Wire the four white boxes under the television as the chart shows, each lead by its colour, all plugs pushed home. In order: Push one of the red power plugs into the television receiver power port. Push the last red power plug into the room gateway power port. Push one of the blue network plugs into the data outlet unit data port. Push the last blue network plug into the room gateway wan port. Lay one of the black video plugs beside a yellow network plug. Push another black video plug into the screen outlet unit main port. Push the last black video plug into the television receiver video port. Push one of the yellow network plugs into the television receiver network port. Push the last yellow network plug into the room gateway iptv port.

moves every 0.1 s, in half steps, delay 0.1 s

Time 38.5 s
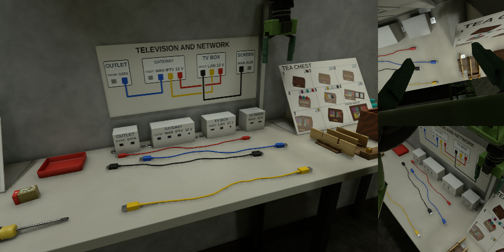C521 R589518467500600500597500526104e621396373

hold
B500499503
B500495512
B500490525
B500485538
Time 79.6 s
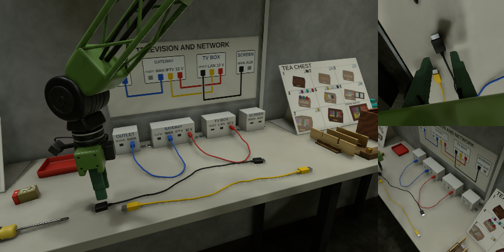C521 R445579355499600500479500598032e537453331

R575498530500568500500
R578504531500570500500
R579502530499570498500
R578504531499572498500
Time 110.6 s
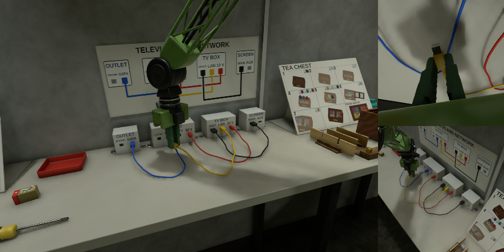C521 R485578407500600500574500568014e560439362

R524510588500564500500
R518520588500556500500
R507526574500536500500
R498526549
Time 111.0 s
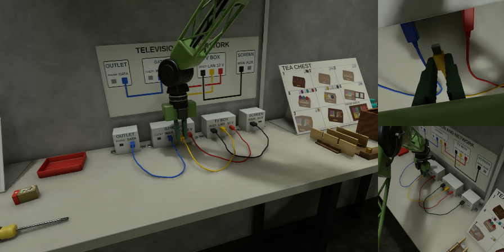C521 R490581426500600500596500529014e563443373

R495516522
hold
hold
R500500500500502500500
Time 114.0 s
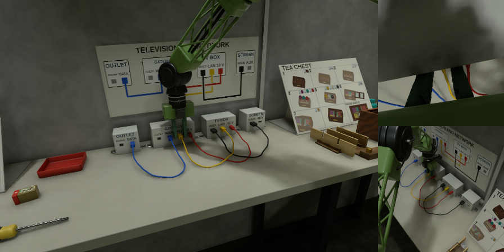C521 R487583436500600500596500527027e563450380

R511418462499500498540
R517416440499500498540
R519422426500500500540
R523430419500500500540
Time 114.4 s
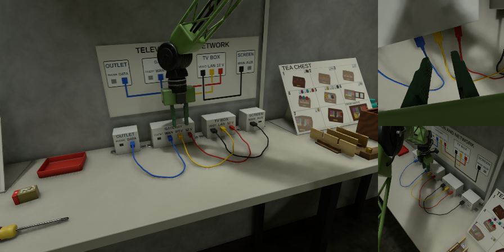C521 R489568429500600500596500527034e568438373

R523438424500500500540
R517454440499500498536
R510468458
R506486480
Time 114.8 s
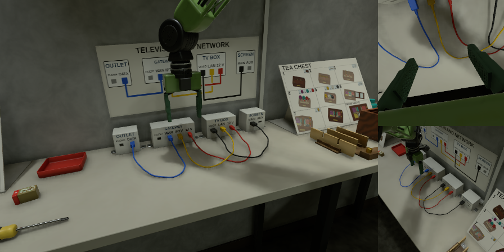C521 R494553412500600501596500527097e575424361

hold
hold
R498500501
hold
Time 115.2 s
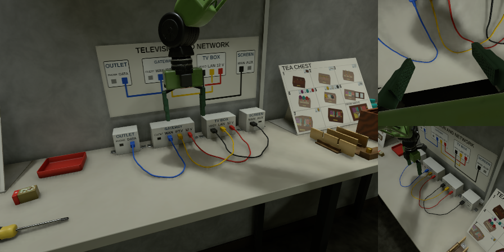C521 R495551409500600500596500527104e576422359

hold
hold
hold
hold
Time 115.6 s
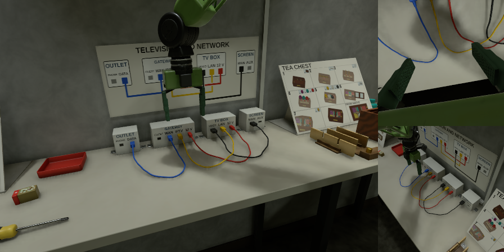C521 R495551409500600500596500527104e575422359

hold
hold
hold
hold
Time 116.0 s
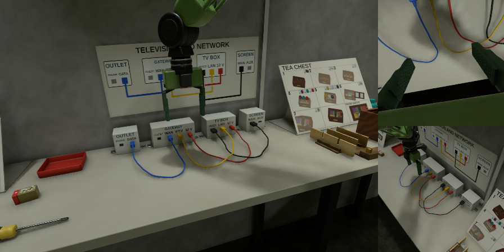C521 R495551409500600500596500527104e575422359

done
